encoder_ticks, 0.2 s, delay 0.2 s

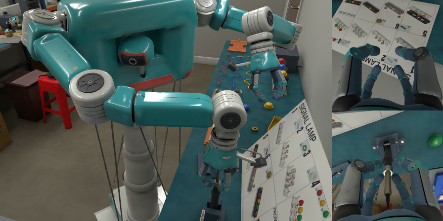R joints 77 10 -64 55 -108 90 -18, 522 -8 966, -1 0 -100, -26 -96 0, 26, tips 0 -20 123, 20 0 123, 0 20 123, -20 0 123. L joints 52 58 -36 131 -119 99 -102, 437 234 1099, 47 -6 -88, -88 -15 -46, 40, tips 0 27 123, 26 0 123, 0 -26 123, -26 0 123. Torso joints 535. Base. Camera 871 -360 1489, -73 42 -54, 51 86 -1
2921,2165,1322,2678,823,3070,1845,26,0,-20,123,20,0,123,0,20,123,-20,0,123,2637,2707,1638,3541,695,3175,883,40,0,27,123,26,0,123,0,-26,123,-26,0,123,535,0,0,2048

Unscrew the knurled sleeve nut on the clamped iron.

2905,2159,1352,2682,789,3086,2428,27,0,-20,123,20,0,123,0,19,123,-19,0,123,2637,2707,1638,3541,694,3174,883,40,0,27,123,27,0,123,0,-27,123,-27,0,123,535,0,0,2048
